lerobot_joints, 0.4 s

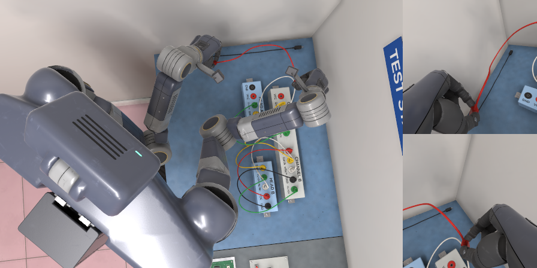R joints -23 45 45 100 -10 -101 -8, 547 -217 1042, 0 32 -95, 98 -20 -6, 0, tips 15 36 124, 16 58 126, 6 45 63, -10 43 56, -22 42 51. L joints -77 45 54 119 -43 -97 6, 431 27 1065, 4 -19 -98, -99 -15 -1, 1, tips 15 -35 123, 16 -59 125, 7 -44 64, -10 -43 58, -21 -41 52. Torso joints 645. Base. Camera 148 -143 2012, 9 7 -99, 61 -79 0
{"right_j1.pos": -22.7, "right_j2.pos": 45.4, "right_j3.pos": 45.1, "right_j4.pos": 100.0, "right_j5.pos": -10.5, "right_j6.pos": -101.3, "right_j7.pos": -8.3, "right_grip.pos": 0, "right_thumb_x.pos": 15.3, "right_thumb_y.pos": 36.0, "right_thumb_z.pos": 124.2, "right_index_x.pos": 16.1, "right_index_y.pos": 57.7, "right_index_z.pos": 126.2, "right_middle_x.pos": 6.5, "right_middle_y.pos": 44.9, "right_middle_z.pos": 62.9, "right_ring_x.pos": -10.3, "right_ring_y.pos": 43.3, "right_ring_z.pos": 56.3, "right_little_x.pos": -22.4, "right_little_y.pos": 42.1, "right_little_z.pos": 51.2, "left_j1.pos": -76.9, "left_j2.pos": 44.9, "left_j3.pos": 53.7, "left_j4.pos": 119.1, "left_j5.pos": -43.5, "left_j6.pos": -97.3, "left_j7.pos": 6.1, "left_grip.pos": 2, "left_thumb_x.pos": 15.2, "left_thumb_y.pos": -34.9, "left_thumb_z.pos": 123.4, "left_index_x.pos": 16.1, "left_index_y.pos": -58.5, "left_index_z.pos": 124.6, "left_middle_x.pos": 6.8, "left_middle_y.pos": -44.2, "left_middle_z.pos": 64.3, "left_ring_x.pos": -10.4, "left_ring_y.pos": -42.7, "left_ring_z.pos": 57.9, "left_little_x.pos": -21.5, "left_little_y.pos": -40.9, "left_little_z.pos": 52.0, "t1.pos": 645.2, "forward.pos": 0.0, "left.pos": 0.0, "turn_left.pos": 0.0}

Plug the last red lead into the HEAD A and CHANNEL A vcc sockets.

{"right_j1.pos": -30.2, "right_j2.pos": 32.1, "right_j3.pos": 60.4, "right_j4.pos": 102.0, "right_j5.pos": 4.8, "right_j6.pos": -89.2, "right_j7.pos": -0.1, "right_grip.pos": 0, "right_thumb_x.pos": 16.4, "right_thumb_y.pos": 43.6, "right_thumb_z.pos": 122.2, "right_index_x.pos": 17.3, "right_index_y.pos": 49.7, "right_index_z.pos": 123.2, "right_middle_x.pos": 6.5, "right_middle_y.pos": 44.8, "right_middle_z.pos": 65.0, "right_ring_x.pos": -10.6, "right_ring_y.pos": 42.7, "right_ring_z.pos": 56.8, "right_little_x.pos": -21.4, "right_little_y.pos": 41.1, "right_little_z.pos": 52.2, "left_j1.pos": -72.1, "left_j2.pos": 41.8, "left_j3.pos": 60.7, "left_j4.pos": 111.3, "left_j5.pos": -24.0, "left_j6.pos": -87.0, "left_j7.pos": 6.9, "left_grip.pos": 0, "left_thumb_x.pos": 16.3, "left_thumb_y.pos": -45.6, "left_thumb_z.pos": 120.4, "left_index_x.pos": 17.3, "left_index_y.pos": -48.7, "left_index_z.pos": 121.2, "left_middle_x.pos": 6.8, "left_middle_y.pos": -45.2, "left_middle_z.pos": 63.3, "left_ring_x.pos": -10.4, "left_ring_y.pos": -42.6, "left_ring_z.pos": 55.8, "left_little_x.pos": -21.5, "left_little_y.pos": -41.9, "left_little_z.pos": 51.0, "t1.pos": 645.9, "forward.pos": 0.0, "left.pos": -0.1, "turn_left.pos": 0.0}
